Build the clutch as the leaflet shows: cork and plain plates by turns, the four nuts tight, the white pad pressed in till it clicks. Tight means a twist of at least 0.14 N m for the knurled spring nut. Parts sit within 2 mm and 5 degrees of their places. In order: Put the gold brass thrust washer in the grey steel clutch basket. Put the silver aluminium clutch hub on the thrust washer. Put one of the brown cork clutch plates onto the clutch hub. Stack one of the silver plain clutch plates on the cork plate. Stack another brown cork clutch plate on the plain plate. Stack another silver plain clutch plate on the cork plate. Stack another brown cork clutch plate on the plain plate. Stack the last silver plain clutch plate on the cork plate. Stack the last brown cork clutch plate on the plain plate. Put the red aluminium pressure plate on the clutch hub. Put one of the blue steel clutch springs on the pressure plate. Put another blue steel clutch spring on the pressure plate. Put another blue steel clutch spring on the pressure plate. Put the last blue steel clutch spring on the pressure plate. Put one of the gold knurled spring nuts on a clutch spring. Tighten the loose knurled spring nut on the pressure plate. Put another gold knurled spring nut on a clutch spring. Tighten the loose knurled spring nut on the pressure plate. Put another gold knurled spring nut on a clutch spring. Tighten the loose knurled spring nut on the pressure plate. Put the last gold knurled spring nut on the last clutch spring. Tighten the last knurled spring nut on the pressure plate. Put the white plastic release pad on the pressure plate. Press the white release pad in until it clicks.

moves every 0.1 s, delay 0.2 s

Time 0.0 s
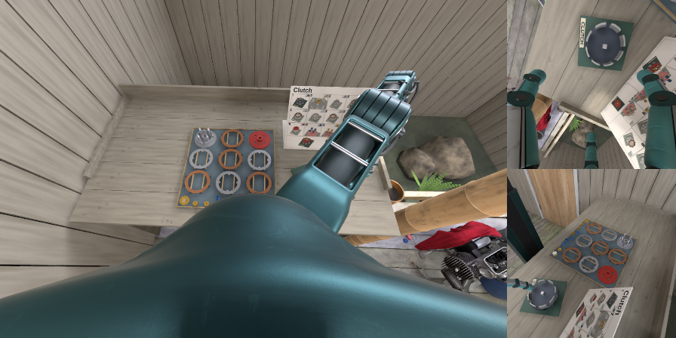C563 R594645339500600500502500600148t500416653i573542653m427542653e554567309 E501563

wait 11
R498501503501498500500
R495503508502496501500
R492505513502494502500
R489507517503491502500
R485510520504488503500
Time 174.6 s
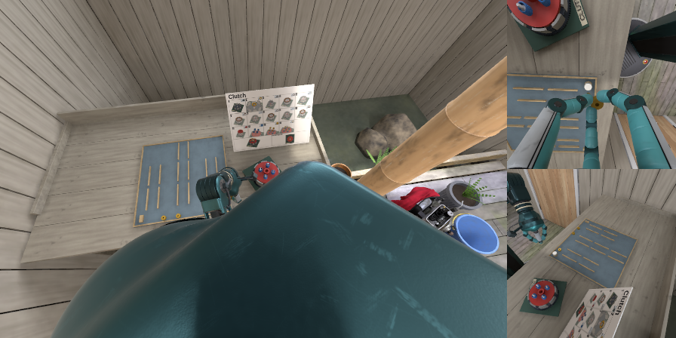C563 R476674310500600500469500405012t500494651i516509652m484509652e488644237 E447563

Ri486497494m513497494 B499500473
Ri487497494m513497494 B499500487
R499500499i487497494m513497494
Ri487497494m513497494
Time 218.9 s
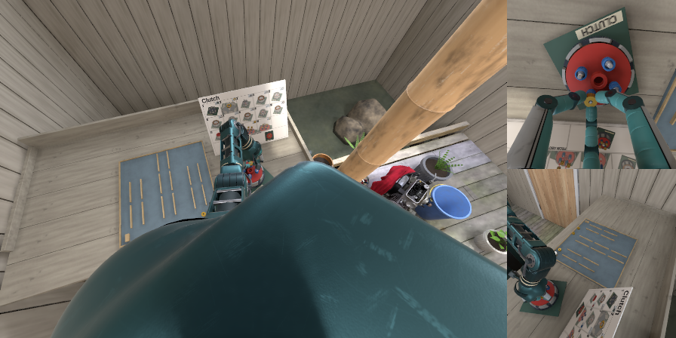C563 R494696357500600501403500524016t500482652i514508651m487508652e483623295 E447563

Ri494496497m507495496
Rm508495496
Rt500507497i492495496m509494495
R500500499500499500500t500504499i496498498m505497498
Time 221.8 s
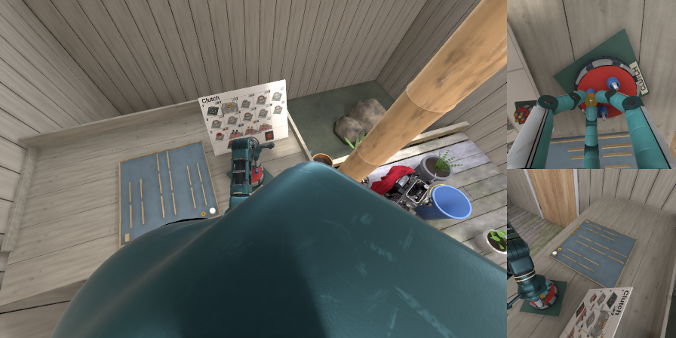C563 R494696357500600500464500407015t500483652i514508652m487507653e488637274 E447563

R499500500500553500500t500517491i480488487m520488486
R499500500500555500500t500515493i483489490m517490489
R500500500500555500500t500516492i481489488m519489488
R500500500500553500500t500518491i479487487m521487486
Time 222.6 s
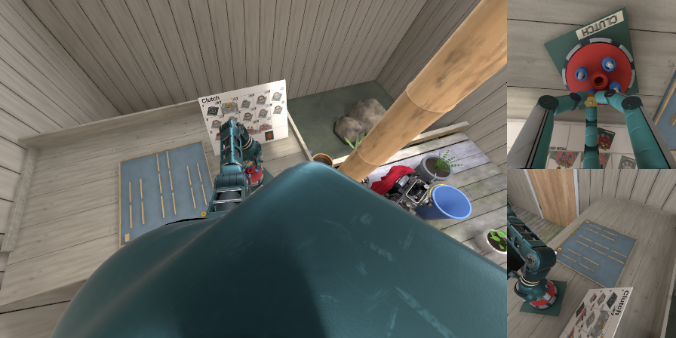C563 R494696357500600501403500525014t500484652i513508652m487507652e483621298 E447563

Rt500518491i478487486m522487485
Rt500520489i476485483m524485482
Rt500514493i483490490m517490489
R500500499t500503499i496498498m504497498
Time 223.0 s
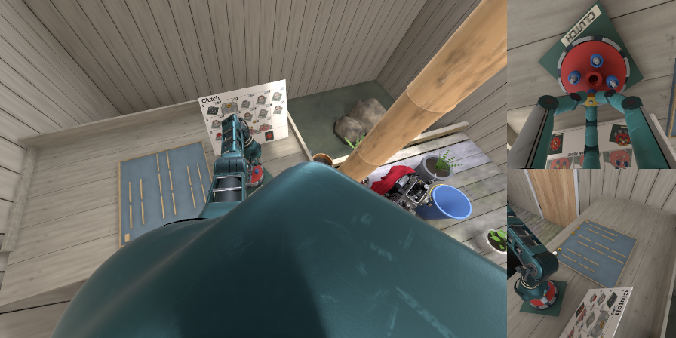C563 R494696357500600500411500545014t500484652i513508652m487507652e483615303 E447563

R500500499500493500500t500499500i501500500m499500500
R500500499500475500500t500498500i501501500m499501500
R499500499500460500500t500498500i502501500m499501500
R500500499501454500500t500498500i502501500m499501500
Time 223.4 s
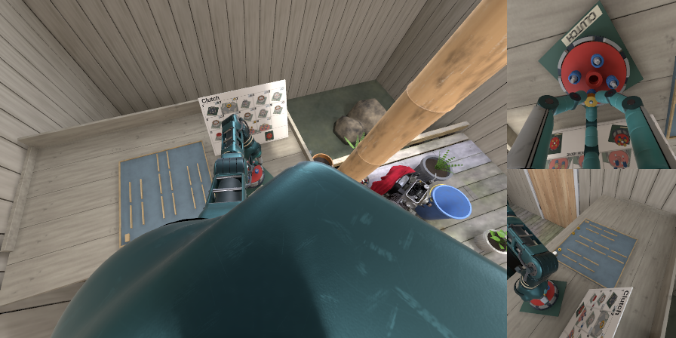C563 R494696357500600500409500541017t500483652i514508652m486508653e483616302 E447563

R500500500501453500500t500498499m499501499
R500500500500453500500
R500500500500453500500t500501500
R501500500501453500500t500501500i501501500m498501500
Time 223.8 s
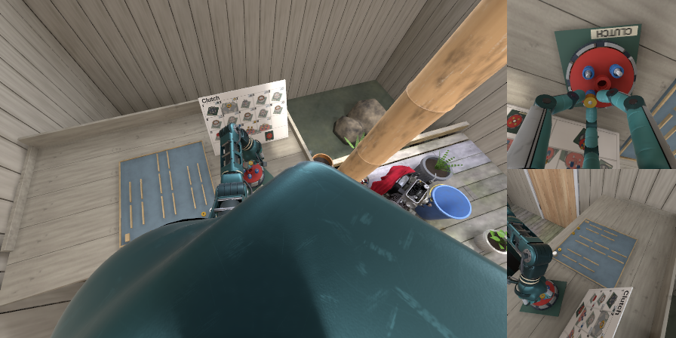C563 R494696357500600500402500478022t500480652i516509652m484509653e483629289 E447563

R501500500501454500500
R500500499501454500500
R500500500501459500500
R501500500501476500500
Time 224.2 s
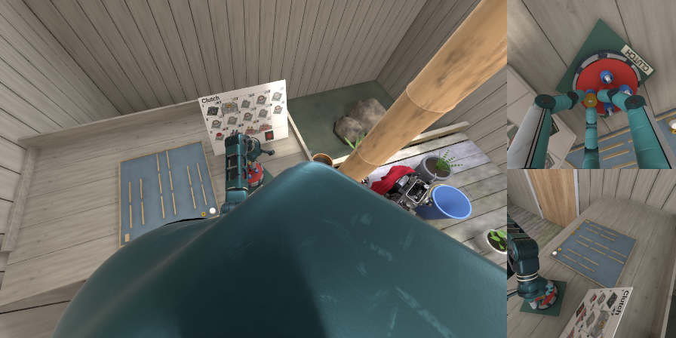C563 R494696357500600500440500420024t500480652i517510652m482510652e486635277 E447563

hold
Rt500499501i501500500
hold
Rt500502500i497498500m503499500
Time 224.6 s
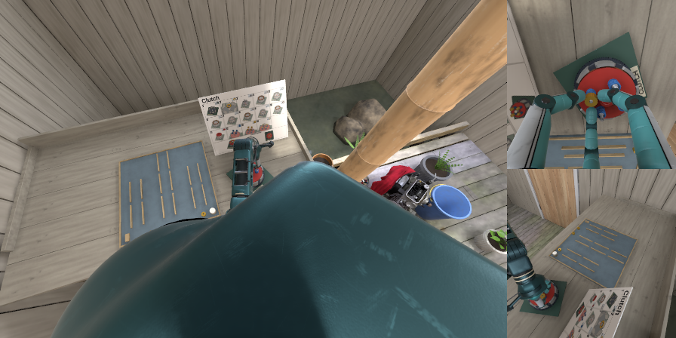C563 R494696357500600501474501403024t500480652i517510652m482511652e488637274 E447563

Rt500505500i496498500m504498500
R500500500499501500500t500505500i496498500
Rt500499500i496497500m504498500
R499500500500503500500i499500500m504498501
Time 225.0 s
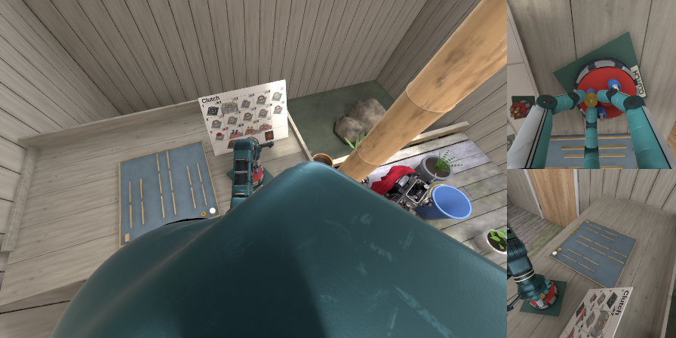C563 R494696357500600501474501404020t500482653i515509653m484509652e488637274 E447563

R499500499500507500500t500504499i497498499m502499499
R500500500500514500500t500513495i487493492m511493493
R500500500500527500500t500518492i480488487m518490488
R500500500500539500500
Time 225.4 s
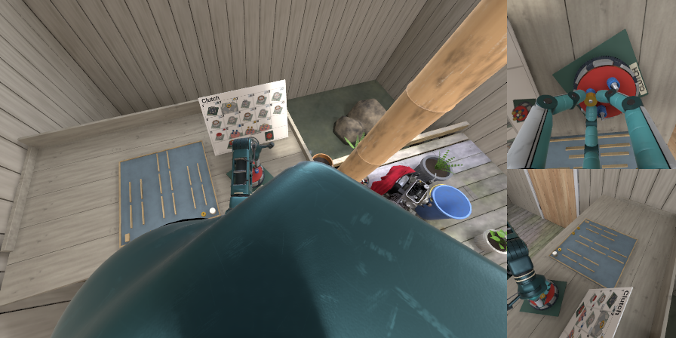C563 R494696357500600500466500406017t500482653i514508653m486508653e488637274 E447563

R500500500500544500500
R499500500500545499500t500518491i479488486m520489487
R499499500500545499500t500520489i476487484m522487485
R500499500500545500500t500522488i475486482m524486483
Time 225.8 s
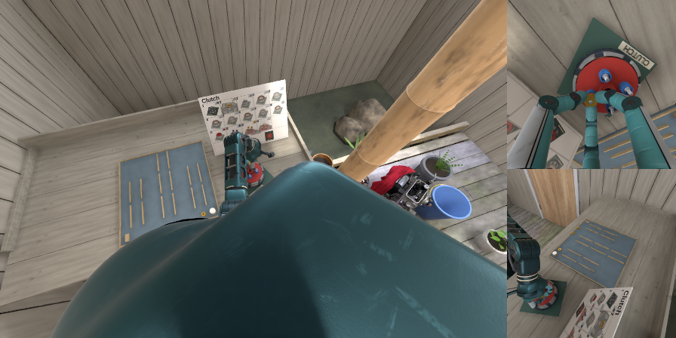C563 R494696357500600500420500439015t500483652i513508652m487507652e485634279 E447563

R500500500500545500500i475486483
R500499500500545500500i475486483
R500499499500545501500
R500499499499540501500
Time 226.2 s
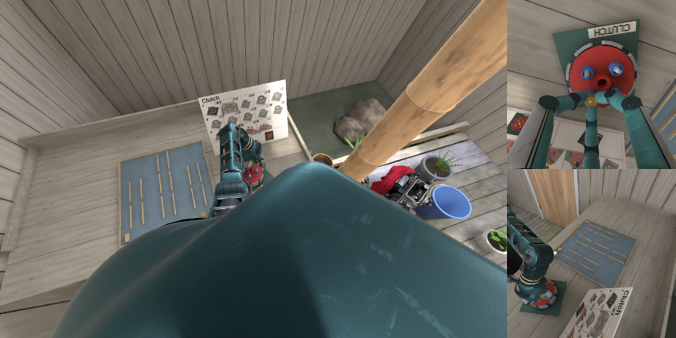C563 R494696357500600501400500502014t500484652i513507652m487507651e483627291 E447563

R500499499499523500500
hold
hold
Rt500520490i477488485m521488486
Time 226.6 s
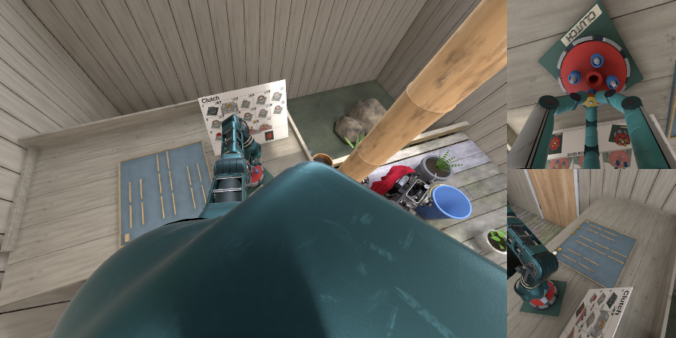C563 R494696357500600500411500545014t500484652i513508652m487507651e483615302 E447563

R500500499500496500500t500509496i489494494m510494495
R500500499500479500500t500499500i500500501m501500500
R500500499500463500500t500499500i501500500m499500500
R500500499500456500500t500498500i501501500m499501500
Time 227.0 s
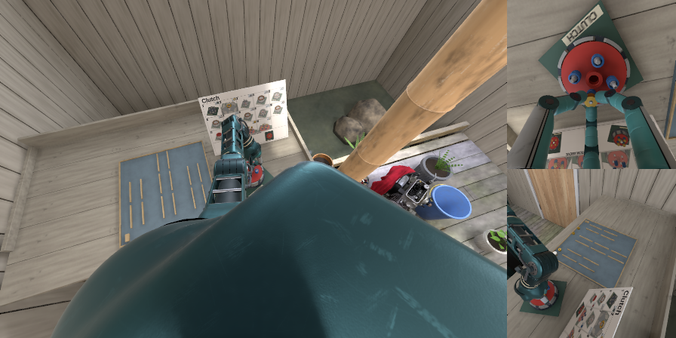C563 R494696357500600500408500539015t500483652i514508652m487508652e483616302 E447563

R500500499500454500500t500498499i502501499m499501499
R500500499500453500500t500498499i502501499m499501499
R500500500501453500500
R500500500501454500500t500499500
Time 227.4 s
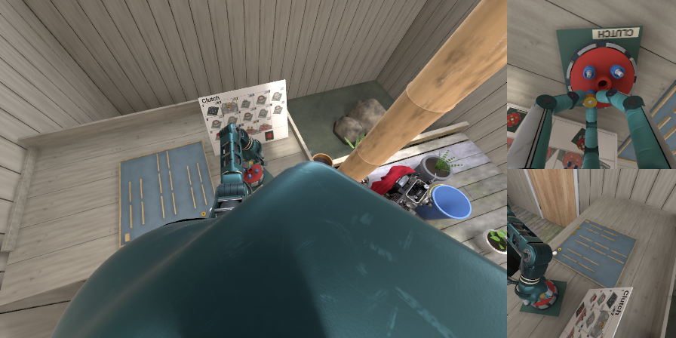C563 R494696357500600499403500475021t500480652i515509652m484509652e483628290 E447563

R500500500501454500500
R501500500501454500500i501501500
R501500500501457500500i501501501m499501501
R501499501501473500500
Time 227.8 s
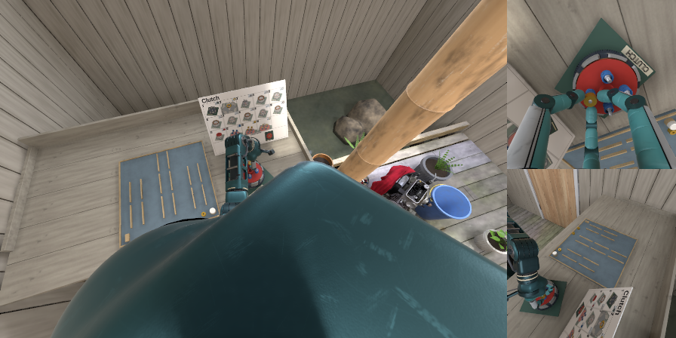C563 R494696357500600500442500419023t500479652i517510652m484509652e486635278 E447563

hold
R500500500500499500500m499501500
hold
Rt500502501i497498500m502499500
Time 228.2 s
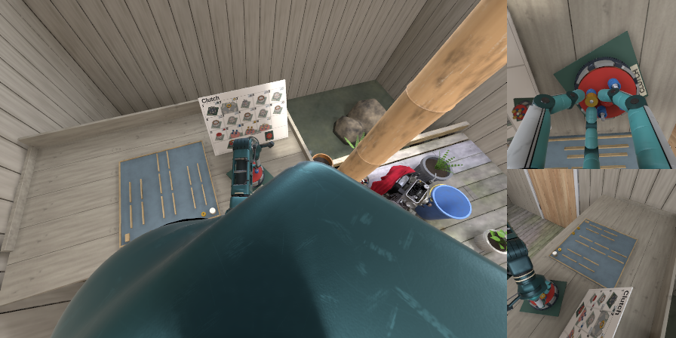C563 R494696357500600501471501404025t500479652i518510653m483510652e488637274 E447563

Rt500504501i495497500m504498500
Rt500504500
R500500499500501500500t500506500i495497500m504498500
R500501500500503500500t500501499i500500499m504498500
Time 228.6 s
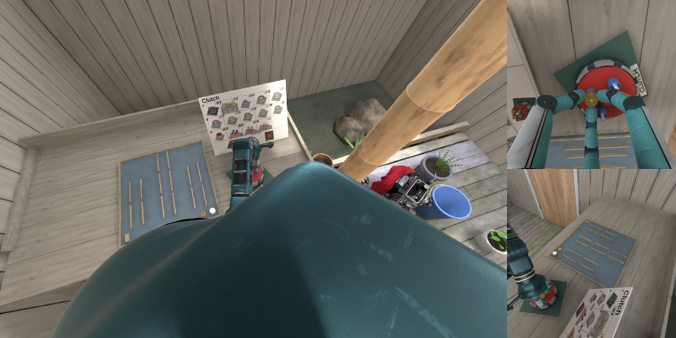C563 R494696357500600500470500404020t500481653i515509653m484509652e488637274 E447563

R500501500500506500500t500502499i497498498m501499499
R500500499500511500500t500510495i487492493m511494494
R500500499500523500500t500516492i479488488m518490488
R499500500499534500500t500517492m518489489
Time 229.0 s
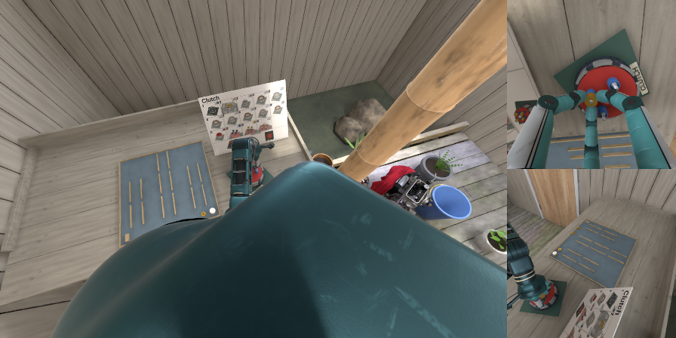C563 R494696357500600501464501407018t500482653i515508653m486508653e488637274 E447563

R500500500499539500500t500519490i478487486m520488487
R500500500500540500500t500521489i477487485m522487485
R499500501500541500500t500523488i476486483m525485483
R499499500500538500500
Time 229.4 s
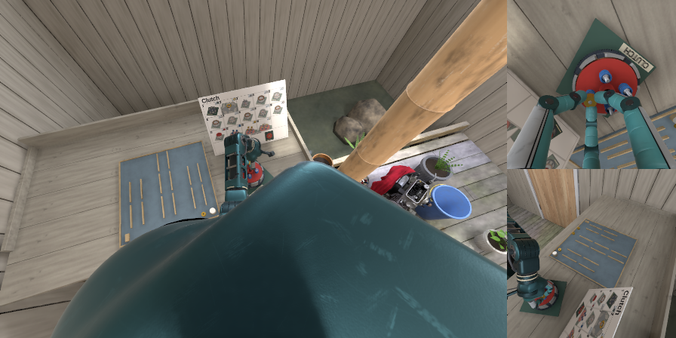C563 R494696357500600500424500435014t500483652i512507652m487508652e486634279 E447563

R500499501500524499500
R501499502500509499500t500523487i479488485m525485482
hold
Ri480488486m524484482
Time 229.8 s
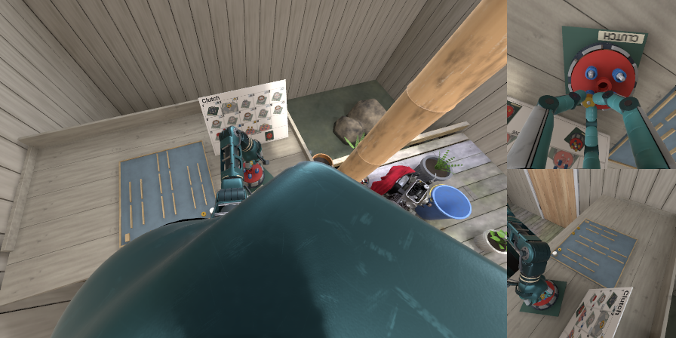C563 R494696357501600500404501474013t500482653i510506651m487508652e484630287 E447563

R501499501500503501500t500524486m524484482
R501499501500514501500i481488486m524484482
R501499501500524500500i481488487m524484483
R501499501500518500500i481488487m524483483
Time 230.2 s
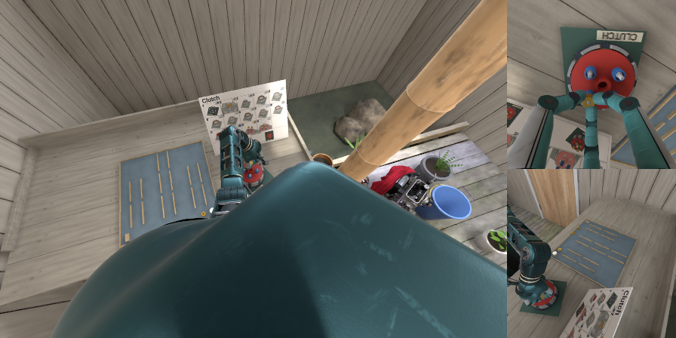C563 R494696357500600500402500478014t500481653i510506651m487508652e483629287 E447563

R501499501500507500500i481488487m523483482
Ri481487487m523483483
Ri481487486m523482482
R501499500500503500500i481487486m523482482
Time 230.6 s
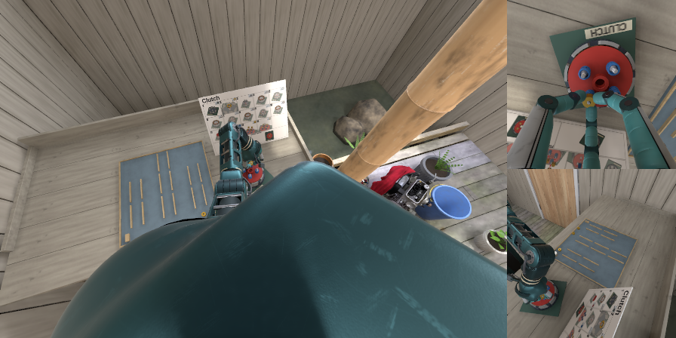C563 R494696357501600500400501498014t500482653i510506651m487508652e483626292 E447563

R501499500500514501500i481487486m523482482
R501499500500524501500i481487486m523482482
R501499500500518500500t499524486i479486485m523481482
Rt499524487i480486486m523481482
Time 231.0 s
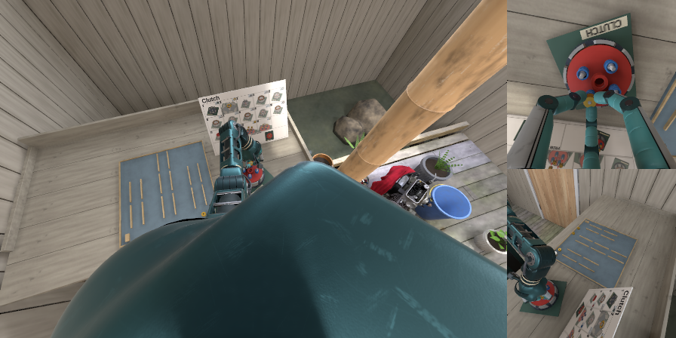C563 R494696357500600500401500511014t500483652i511507652m487508652e483624294 E447563

Ri481487487m524480482
R501499501t499523487i481487487m524480481
R501499501500503500500t499526484i477485483m529477475
R501499501501514500500t499532479i470481475m536474467
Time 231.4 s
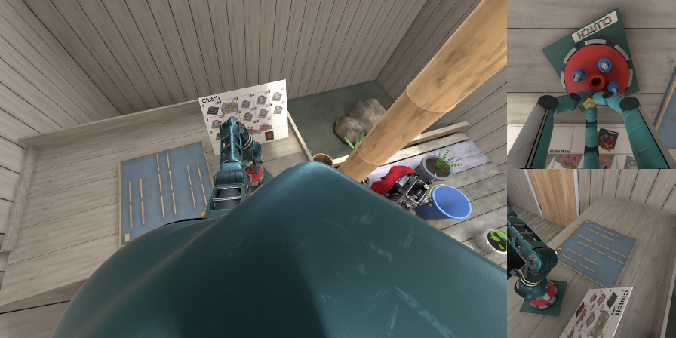C563 R494696357501600500402501522014t500483652i510506651m485509652e483621297 E447563

R501499501501524500500t499533478i469481474m537474465
R501499501500519500500t499533477i470481474m537474464
Rt499534478i471482475m535474466
Rt499534477i471482475m535474466
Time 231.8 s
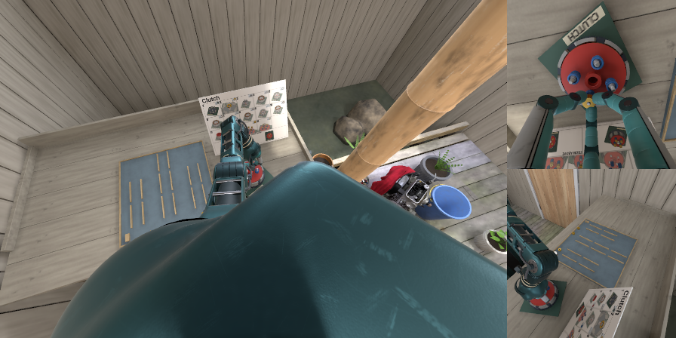C563 R494696357501600500409500542013t500483652i509505651m486508652e483617301 E447563

Rt499534477i471482476m535474466
R501500499500500500500t499534477i471482476m535474466
Rt499534477i472482476m535474465
Rt499534477i472482477m535474466
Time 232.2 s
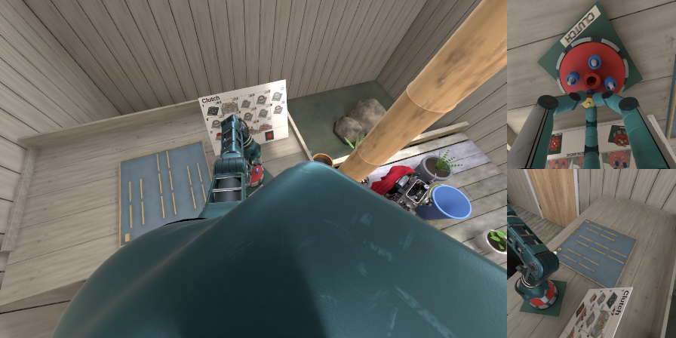C563 R494696357501600500410501545013t500483652i509505651m486508652e483615303 E447563

Rt499534477i472482477m535474466
Rt499530481i476485481m532477471
R501499500t500513494i489493494m515489491
R502499500500499501500t500499500i500500501m500500501
R502500500500485501500t500499500i501500500m499500500
R502500500500469500500t500499499i501501499m499501499
